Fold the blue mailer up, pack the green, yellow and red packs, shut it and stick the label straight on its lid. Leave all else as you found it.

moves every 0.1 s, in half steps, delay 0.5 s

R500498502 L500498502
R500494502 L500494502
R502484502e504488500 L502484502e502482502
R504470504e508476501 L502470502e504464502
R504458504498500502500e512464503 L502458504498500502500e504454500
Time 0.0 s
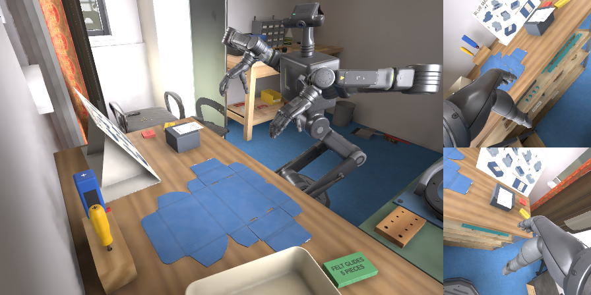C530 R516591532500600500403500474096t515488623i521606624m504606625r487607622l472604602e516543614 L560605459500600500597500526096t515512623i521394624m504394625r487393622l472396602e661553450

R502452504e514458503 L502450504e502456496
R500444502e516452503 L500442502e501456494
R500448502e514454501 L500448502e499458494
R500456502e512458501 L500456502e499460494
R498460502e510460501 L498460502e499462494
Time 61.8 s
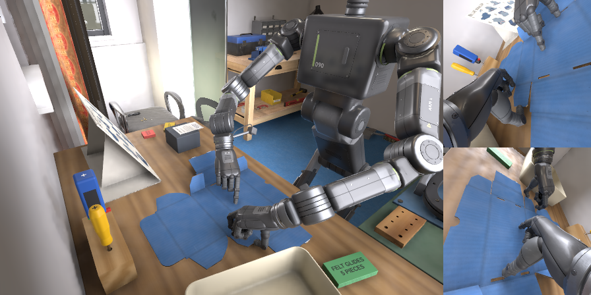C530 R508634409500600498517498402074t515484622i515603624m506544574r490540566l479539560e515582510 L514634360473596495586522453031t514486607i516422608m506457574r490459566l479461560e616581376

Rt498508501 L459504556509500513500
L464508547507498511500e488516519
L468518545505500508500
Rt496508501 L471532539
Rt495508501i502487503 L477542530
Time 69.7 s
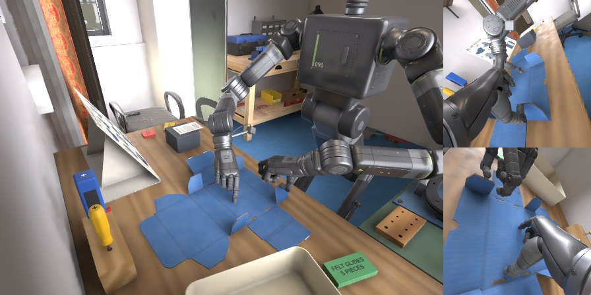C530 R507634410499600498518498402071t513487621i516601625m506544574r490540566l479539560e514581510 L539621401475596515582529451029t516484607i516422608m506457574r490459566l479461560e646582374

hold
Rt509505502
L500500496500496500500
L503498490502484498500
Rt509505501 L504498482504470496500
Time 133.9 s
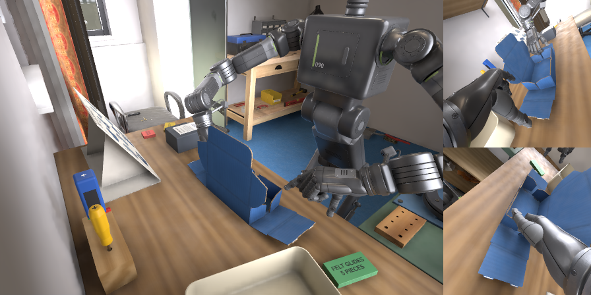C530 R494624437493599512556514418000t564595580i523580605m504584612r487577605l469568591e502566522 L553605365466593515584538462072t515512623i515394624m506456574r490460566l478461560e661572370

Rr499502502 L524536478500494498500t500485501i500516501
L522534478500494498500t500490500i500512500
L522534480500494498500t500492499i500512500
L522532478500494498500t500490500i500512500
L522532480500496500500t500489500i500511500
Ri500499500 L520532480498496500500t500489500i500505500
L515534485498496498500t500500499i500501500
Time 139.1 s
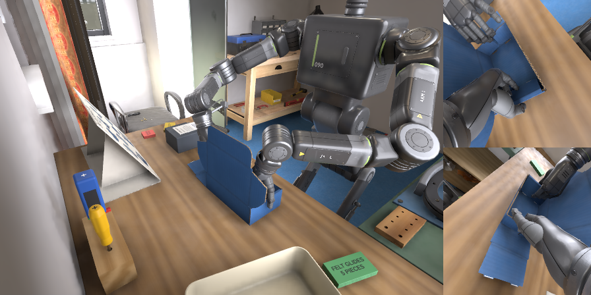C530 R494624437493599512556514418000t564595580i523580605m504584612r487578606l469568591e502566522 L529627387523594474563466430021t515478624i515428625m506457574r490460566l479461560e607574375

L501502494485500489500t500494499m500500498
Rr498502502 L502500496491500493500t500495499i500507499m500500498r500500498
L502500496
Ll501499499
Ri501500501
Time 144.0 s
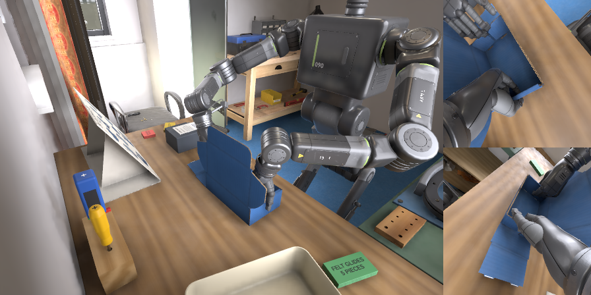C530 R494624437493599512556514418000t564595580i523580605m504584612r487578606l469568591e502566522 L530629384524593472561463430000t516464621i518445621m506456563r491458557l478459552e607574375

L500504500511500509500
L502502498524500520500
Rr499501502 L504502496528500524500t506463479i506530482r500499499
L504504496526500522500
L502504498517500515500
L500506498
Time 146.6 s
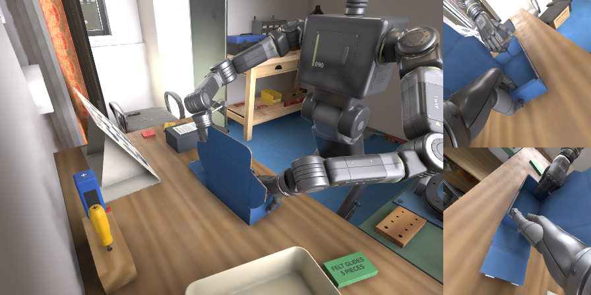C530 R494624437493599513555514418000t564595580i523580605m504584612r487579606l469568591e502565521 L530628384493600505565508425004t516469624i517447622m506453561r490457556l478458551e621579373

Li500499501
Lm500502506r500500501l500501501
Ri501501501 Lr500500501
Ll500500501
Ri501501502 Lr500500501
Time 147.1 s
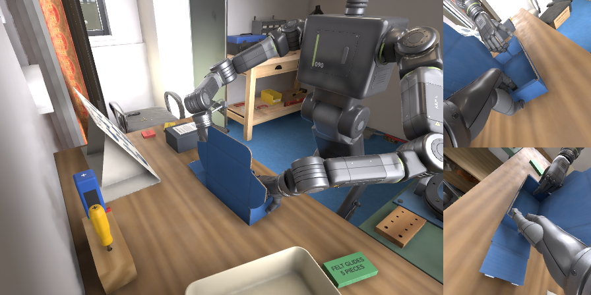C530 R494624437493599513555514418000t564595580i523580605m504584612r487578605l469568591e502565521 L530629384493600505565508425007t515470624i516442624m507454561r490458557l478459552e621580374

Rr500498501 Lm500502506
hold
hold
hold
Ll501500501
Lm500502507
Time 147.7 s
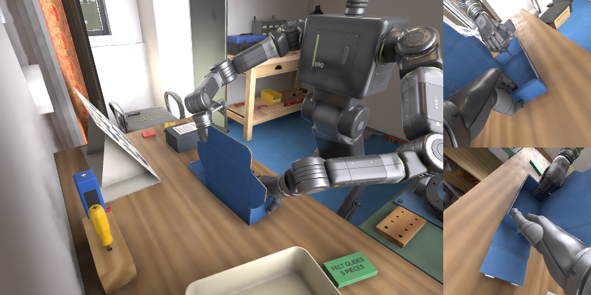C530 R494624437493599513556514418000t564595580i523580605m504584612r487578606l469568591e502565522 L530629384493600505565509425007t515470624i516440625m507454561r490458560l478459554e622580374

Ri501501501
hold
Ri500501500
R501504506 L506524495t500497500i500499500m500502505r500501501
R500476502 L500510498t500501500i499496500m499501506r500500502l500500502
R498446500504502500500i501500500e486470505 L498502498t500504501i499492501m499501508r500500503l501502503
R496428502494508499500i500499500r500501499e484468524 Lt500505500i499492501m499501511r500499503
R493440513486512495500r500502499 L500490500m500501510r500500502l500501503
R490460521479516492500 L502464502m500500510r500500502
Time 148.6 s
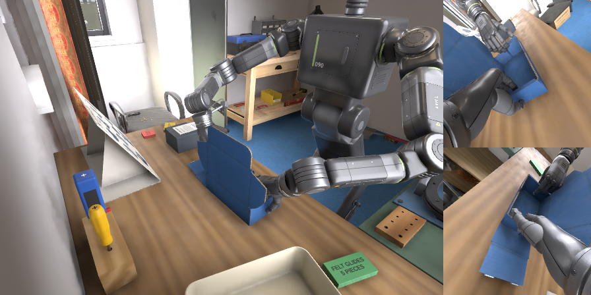C530 R494624437493599513555514418000t564595580i523581605m504584612r487578606l469568591e502565522 L530629384492600505565509425007t515470624i516440625m507454562r490458560l479459555e622580374

R486476527475520492500 L500440504m500499508r500501501
R487482529473522492500 L498426502m500500502r500501501
R489484529473522490500 L497442510500492500500m500500499
R488486527475520490500 L490472519500478498500
R488488527475520492500 L486494525498466496500
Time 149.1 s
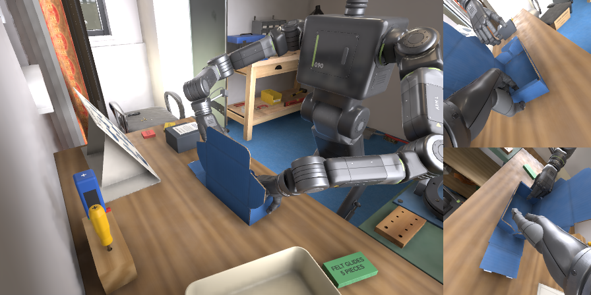C530 R493612438495599510552511415000t564595580i523581605m504584612r487577606l469568591e499561527 L530627383494600506566508425015t515474624i515431626m506457569r490458564l479461558e621579373

R488490527473520492500 L482502528497462494500
R488490527473520492500 L482502528498462496500
R488490527473520490500 L483502530498464496500
R492490521479516494500 L482506528498462496500
L480512528498462496500
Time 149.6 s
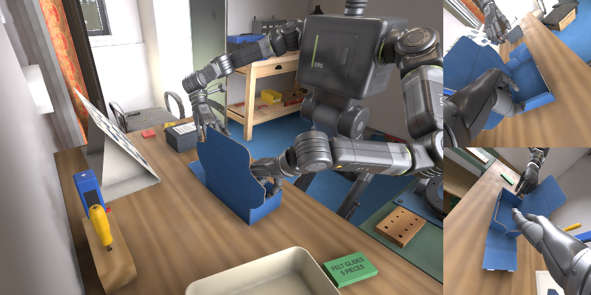C530 R490608443503599489536489407000t564595580i523580605m504584612r487578606l469568591e502563545 L529614385494600506569508428016t515475624i515431626m506456575r490459566l479461560e622576370

R500498502498502498500 L484532525498466496500
L488562519498474496500
R502500500500500500500 L495580512498482498500
R504498500 L499572506
L502560500
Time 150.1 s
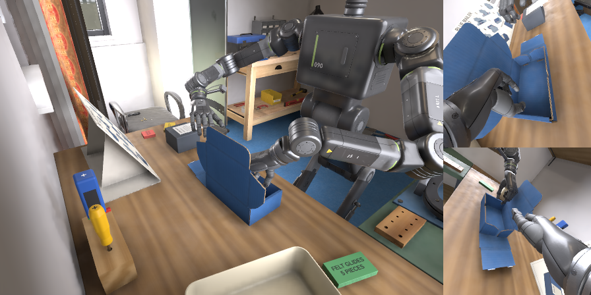C530 R486605450506593464516464408000t564595580i523580605m504584612r487578606l469568591e509566559 L523615393498600502591503458016t515475624i515431626m506456575r490459566l479461560e622579373

L502546500
L504532500
R500500498 L508534499
hold
Li500499500
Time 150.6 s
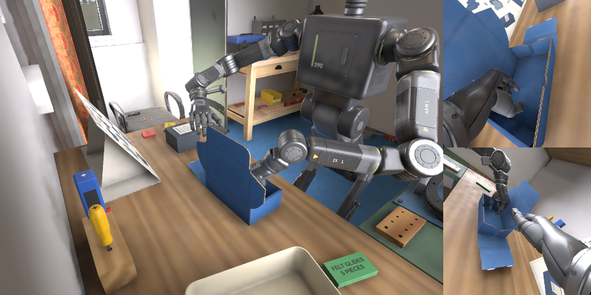C530 R486605450506593463515462409000t564595580i523580605m504584612r487578606l469568591e509566560 L520629397500600500598500478016t515475624i515431626m506456575r490459566l479461560e620586379

Lt501495499i501505499m500500498r500500499l500500499
Lt501489498i502510498m500500497r500500497l501500497
Lt501483496i502516495m500500497
R497500494 Lt502477494i503520493m500500497r500500497l501499497
Lt500501502i498489503m500500502r500500502l500500502
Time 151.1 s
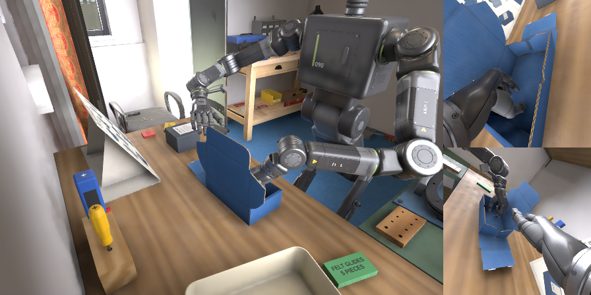C530 R486604451506593463515462409000t564595580i523580605m504584612r487578606l469568591e509566560 L520633397499600500598501478017t515476624i515433625m506456575r490459566l479461560e620587381

Lm500500502r500500502l500500502
Lt500506503m500500502
Lt500505502i499491501m500500501r500500502l500500501
Li499491501l500500501
Rt507491506i499503506m500496498r500499500 Li499492501
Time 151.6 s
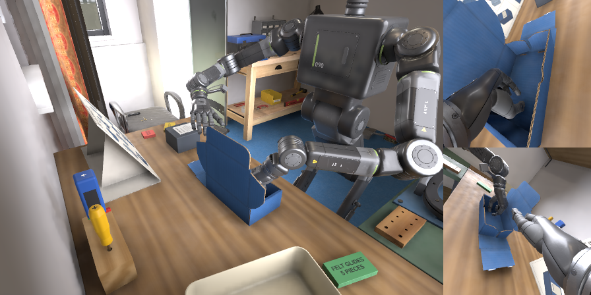C530 R486604450506593463515462409000t564595580i523580605m504584612r487578606l469568591e509566559 L521633397500600499598499478005t515472622i517448620m506456571r490459562l479461557e620587380

Rt512464524i497510516m500481492r501489496l500496499 Lt500504501i499494501
Rt496434539i494519517m501468481r502473484l502488496 Li499494501
Rt458415537i493520510m502467471r503467473l507475481 Lt500504502
Rt445429519i495511502m502480474r501477471l508477476
Rt460458503i498504500m501493485r501489479l509486476 L508534497i499494501
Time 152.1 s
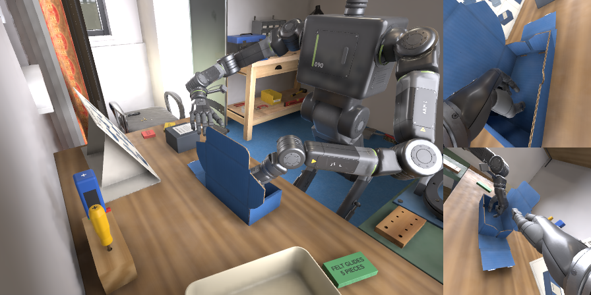C530 R486604450506593463515462409000t564595580i523580605m504584612r487578606l469568591e509566559 L519633397500600500598500478015t515475624i515433625m507456574r490460566l479461559e619587380

Rt483481497m500498493r501497491l505496490
Rt491494498r501499494l502499495 Li499498501
Rt494503501i500499501l501500497 Li500499501
R494512497500502500500t496511501i500494502 Li500500501
R486528497500504500500t499514501i500489501l500500499
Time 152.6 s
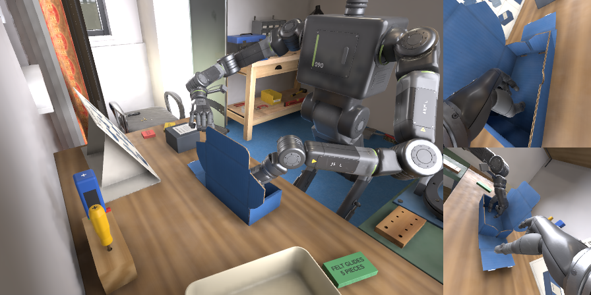C530 R486604450506593463515462409055t537506626i516605624m506546581r489544579l474543573e509566559 L519633397500600500598500478017t515475625i515429625m507456574r490460566l479461559e619587380

R480540498498504500500i500485501 Li500500499
R478542496498506500500i500489500 Lt500503500i500500499
R480544496498506498500i500489500 Li500501499
R480542498498506498500t499503498i500488500e507516491 Li500502500
R484540497498504500500t499509500i500489500e507516491
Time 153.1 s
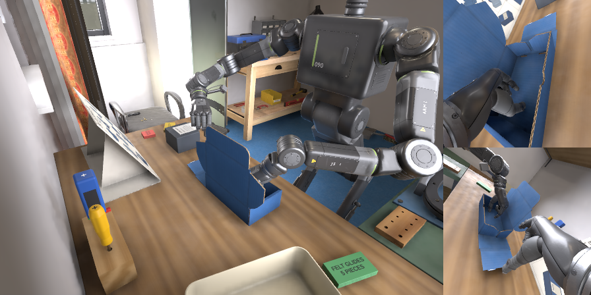C530 R486604450506593463515462409069t516490624i515604624m506544575r490540566l479539560e509566559 L519633397499600500598501478018t515475625i515429626m507456574r490460566l479461559e619587380

R488536495498504500500t500511500i500490500e507518491
R492534495t500511500i500495500e507518491 Le510504499
R496532496498502500500t500509500i500496500 Lt501502501
R498530496t500504500i500492499 Li501502500
R500528496t500499500i499499500 Lt501501501
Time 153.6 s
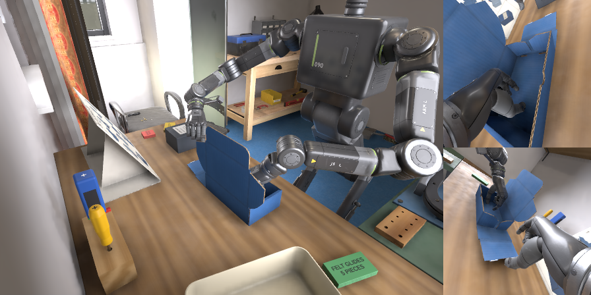C530 R481615451505592461510460409046t516504625i515584626m506544575r490540566l479539560e511572557 L519633397500600500598500478018t515476624i515430625m507456574r490460566l479461559e619587381

R501526494500500500500t500503500 Li500502500
R501524494498500500500i500503500
R505518490496500500500 Li500503500
R512508481494500499500
R514492477
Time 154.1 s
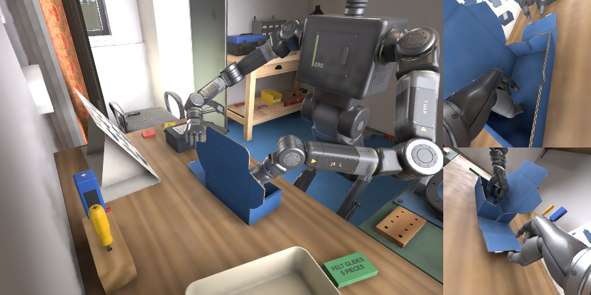C530 R479625450503591459508458409023t515519625i515571625m506543574r490540566l479539560e513576555 L519633397499600500598501478018t515476624i515430626m507456574r490460566l479461559e619586380

R512476481496500500500 Lt500500501i500503499
R509464485496500500500
R509460485
R510454481 Lt500501500i500499500
R516450475e480472504
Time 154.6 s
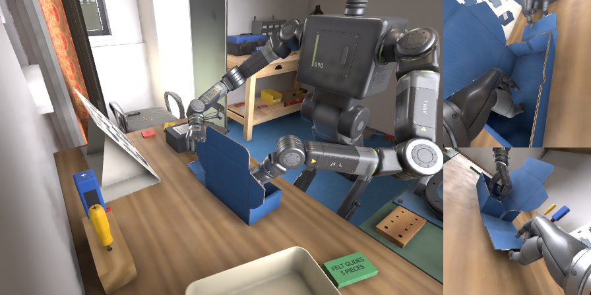C530 R481630448504590456508456411021t515521625i515572625m506544574r490540566l479539560e516580552 L519633397499600500598501478018t515477625i515431626m507456574r490460566l479461559e619586380

R519450470
R521452466504500500500t501501499 Li500498501
R525456462506500499500
R527460459508500501500 Li499497501
R503468488510500501500t501501500
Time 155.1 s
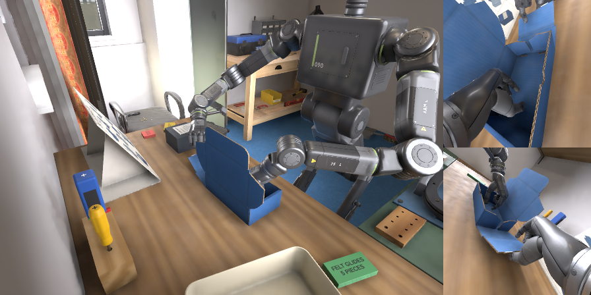C530 R483622445504588453508453412022t514521625i515572625m506544574r490540566l479539560e514578553 L519633397500600500598500478015t515475625i515433625m507456574r490460566l479461559e619586380

R471478531512500501500 Li499496501
R447496561
R444512569504500500500 Lt500501502i499496501
R444524569 Li499495501
R444526567e511496529
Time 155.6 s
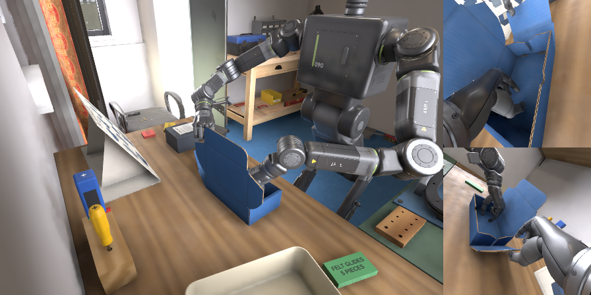C530 R490609436503590457508457410022t515521624i515572625m506544574r490540566l479539560e508571551 L519633397499600500598501478016t515475624i515433625m507456574r490460566l479461559e619586380

R462518544
R481508518 Li500497500
Lt500502500
hold
hold
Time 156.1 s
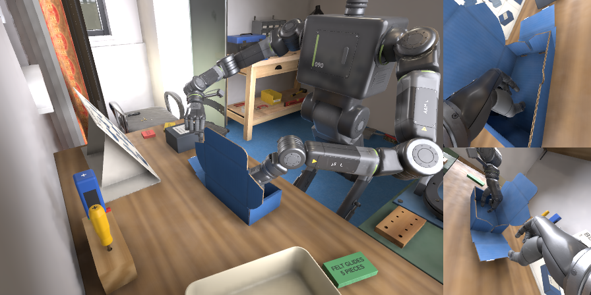C530 R479608451503593462508462408021t515522624i515572625m506544574r490540566l479539560e509567558 L519633397499600500598501478015t515474625i515432626m507456574r490460566l479461559e620586380

Li500499500
R502506500504504500500
R515522515510514499500
R526538524514522501500
R526552520510518501500 Li500500501
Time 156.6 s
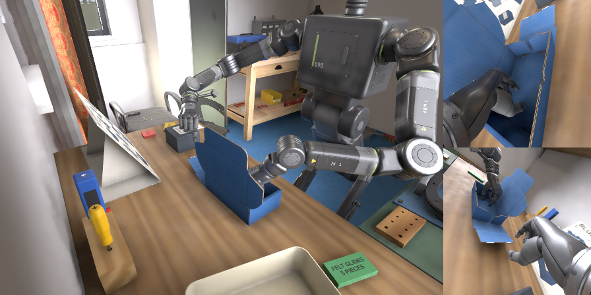C530 R474611457503593462508462408021t515522624i515572625m506544574r490540566l479539560e510566560 L519633397500600500598500478017t515475625i515430625m507456574r490460566l479461559e619586380

R517560507504510500500
R506564499
R503556494496502500500
R509532485482500502500 Li499500500
R512510481474500500500
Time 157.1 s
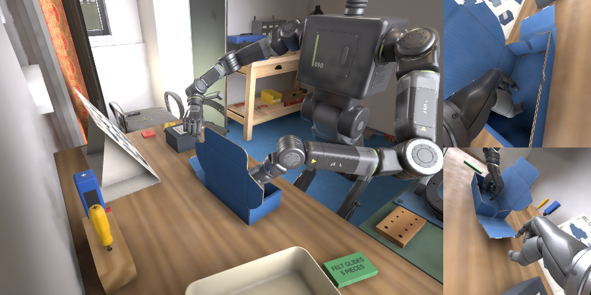C530 R478617461499595469498469405021t515522624i515572625m506544574r490540566l479539560e511564565 L519633397499600500598500478017t515475624i515430625m507456574r490460566l479461559e619586380

R512484481480500500500
R512466475490496501500e496494500 Li500501500
R517462462494484501500 Lt500500501
R520466452496474500500
R523470446498470498500i500503501 Li501501500
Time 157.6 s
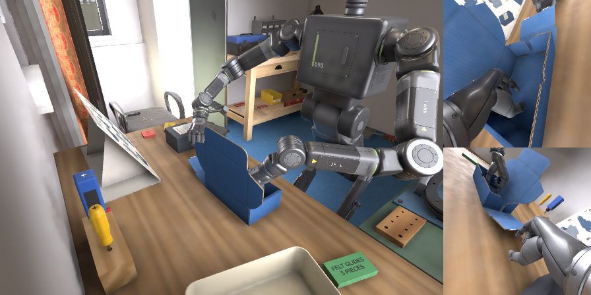C530 R481629460498592462496461408021t515522624i515572625m506544574r490540566l479539560e515571565 L519633397499600500598501478017t515476624i515431626m507456574r490460566l479461559e620586380

R525474442500470498500i500504501
R525476442502470500500i500504501
R523474442502470502500
R521478444502470500500
R523482442502472500500t499500500 Li500502499
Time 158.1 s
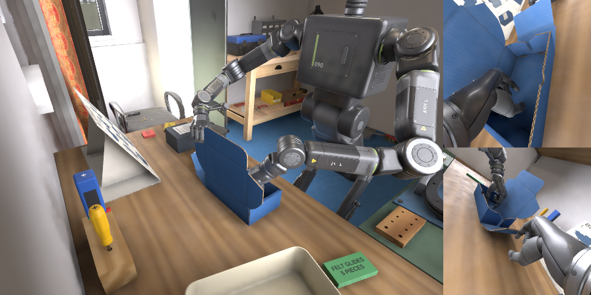C530 R485620452503588453507453412020t516522624i515569625m506543574r490540566l479539560e516574563 L519633397499600499598501478017t515476625i514430626m507456574r490460566l479461559e619586380

R525490440502474500500
R527498441502476500500e486498431
R527508443502478502500i499501499e490496431
R526518450506480503500 Lt500501500i500499500
R519530464517484509500
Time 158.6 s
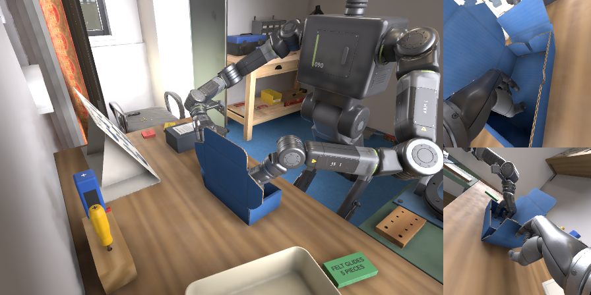C530 R491614439514588455528453416021t516522624i515573626m506543574r490540566l479539560e510576547 L519633397499600500598501478017t515475625i515430626m507456574r490460566l479461559e619586380

R512538479525492516500i499505501
R509532485530496519500i499505501
R507524487532500521500 Li499499501
R505518490532500521500
R503516492532500521500 Li499498501
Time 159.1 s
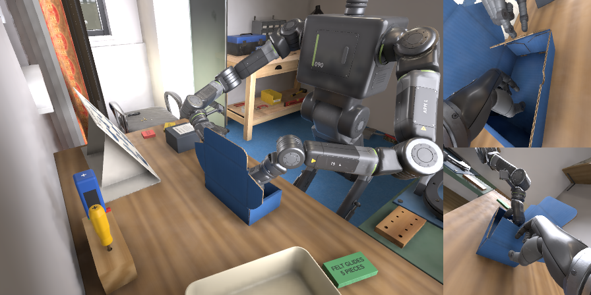C530 R498614426523589461546455423019t515522624i515569624m506543574r490540566l479539560e507575529 L519633397500600500598500478016t515475624i515432625m507456574r490460566l479461559e619586380

R501516492532500521500i500499500
R501516490532500521500
R501516492532500521500i500498500 Lt500501501i499497501
R501514494532502521500i501498500e497470448
R499514494532502521500t501503500i501497500e501470446
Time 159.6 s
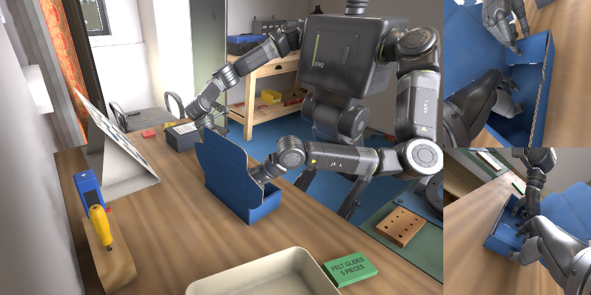C530 R501622423508599487554484417022t515522624i514575625m506544574r490540566l479539560e504570520 L519633397499600500598501478016t515475624i515432625m507456574r490460566l479461559e619586380

R499514494530500517500t501507499i501493499m500500498r500500498l500500499
R500510496517500511500m500500497r500500497l500500497 Lt500501502i499496501
Rt500507499i500495499m500500497r500500497
Rt500508499i500495500m500500497r500500497l501501497
Rt500506499i500497500m500500497r500500497
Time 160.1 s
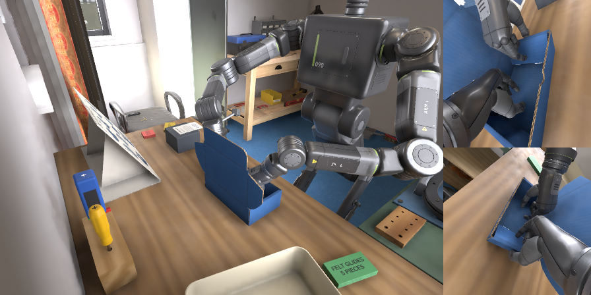C530 R501625422489598516554519418022t515522624i515573625m506543574r490540566l479539560e503562508 L519633397499600500598501478016t515475624i515432625m507456574r490460566l479461559e620586380

Rt501504499i501498500m500500497r500500497l501501498
Rm500500497r500501498l500500498 Lt499502500
Rt500503500i500500499 Lt499503500i500497500
Rt500502500i500501500
R498504498506500503500t500501500i500502500m500500502r499500501l500500501 Li500497500
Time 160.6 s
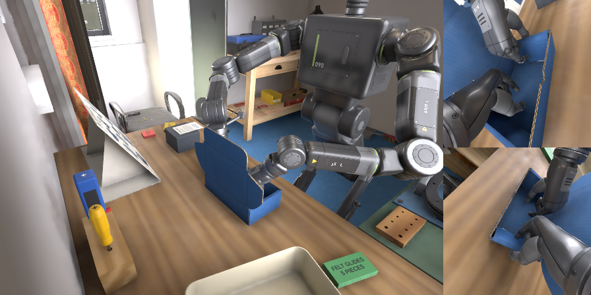C530 R501627423481594529551535421017t515524624i515569625m506544571r490540562l479540556e504559501 L519633397499600500598501478015t515474625i515431626m507456574r490460566l479461559e619586380

R498508498515500509500m500500503r499500502l500500502
R498512496519498512500m500500503r500500503l500500503
R496514496521500514500t500501500m500500502 Li500498500
R496512498517500511500m500500502r500500502
Rt500504499i500499500
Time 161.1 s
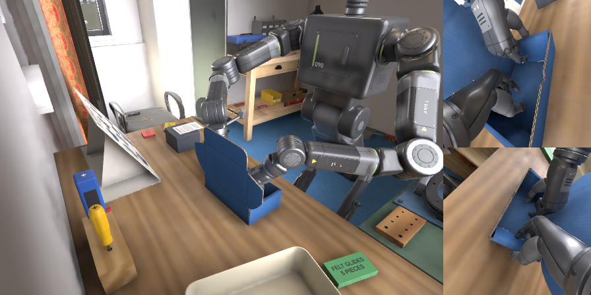C530 R501627422481594529551535421018t515524624i515569625m506544567r491541559l479540554e504559501 L519633397499600500598501478016t515475625i515431626m507456574r490460566l479461559e619586380

Rt500510499i500496500m500500499r500500499
Rt501515497i501491499m500500497r500500497l501500498 Li500499500
Rt501521495i501484497m500500497 Lt498504500
Rt502526493i503478494m500500497r500501497l500501498
Rt502525493i503476493m500501498l500501498 Lt498504501i500500501
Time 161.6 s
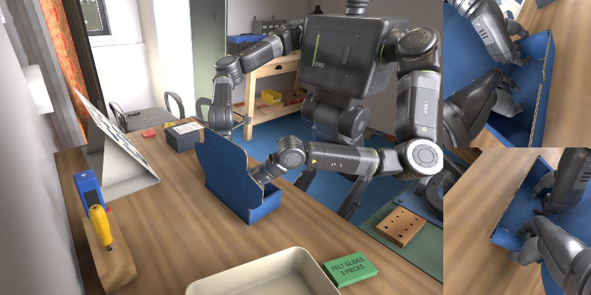C530 R500628423471586543547551428022t515520625i515571625m506543571r490541563l478540557e507558492 L519633397499600500598501478016t516474624i515430625m507456574r490460566l479461559e619586380

Ri503476492l500500499
Rt501523493
R500506496498500498500t501524492
R500504498491500493500t501524492i502487496
R500504498489500491500t501524492i502488496
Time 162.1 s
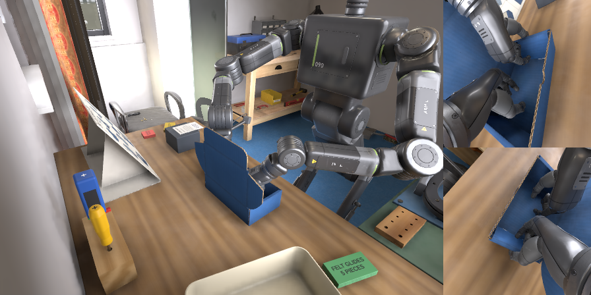C530 R500628423472586542547551428015t516526623i516569625m506543567r490542560l478541554e507558493 L519633397499600500598501478017t515475624i515431625m507456574r490460566l479461559e619586380

R498504500487498491500t502527490i503485494
R500502500485498489500t502527490i503482493m500500499l500500499
R498502500485500487500t502528489i503481492r500500499 Lt498502501
R498502500489500491500t503528488i504479491
Rt504530486i505477488
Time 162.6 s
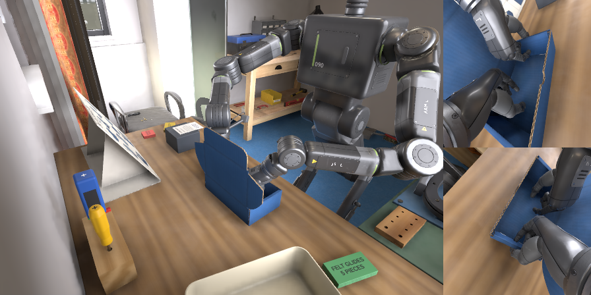C530 R499628424474588539548547426003t516533622i516557622m506544566r490542559l478540554e506558495 L519633397499600500598501479017t515476624i515431625m507456574r490460566l479461559e620586380

Rt503531486i504474487
Rt504532485i505473486m500500499l501501499
R500506496
Rt505534482i506472484r500501499
Ri506471484 Li500499500
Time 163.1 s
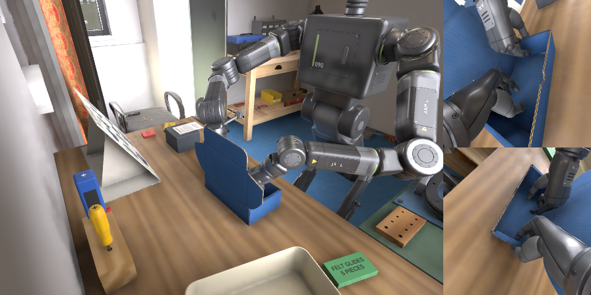C530 R499628424481594529551535421000t516537622i517556623m506544565r490542558l478540553e504560502 L519633397499600500598501479017t515475624i515431626m507456574r490460566l479461559e620586380

Rt505535481i506470483
hold
R500506498492500495500t506537479i507469481m500501499r499500499
R498504502479500486500
R496504504472500480500t506539477i507468480l500500499 Lt497502501
R496504504470500479500
R496504502476500484500i507467479m500500499 Li501500500
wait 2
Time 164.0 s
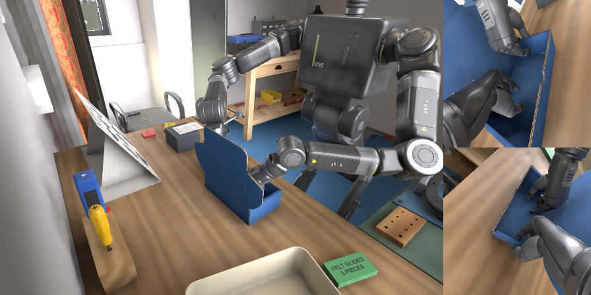C530 R499627424482595526552532420000t516537623i516556623m507544564r490543557l479541552e503561504 L519633397499600500598501479016t515475624i515431625m507456574r490460566l479461559e619586380

hold
R498510500487500489500t506534481i507468481r500501499
R498514502476500482500t505528487i505475487e507524532
R496524504479500486500t504523490i504480490 Lt498502501
R496532502487500491500t503520492i503484492 Li499500500
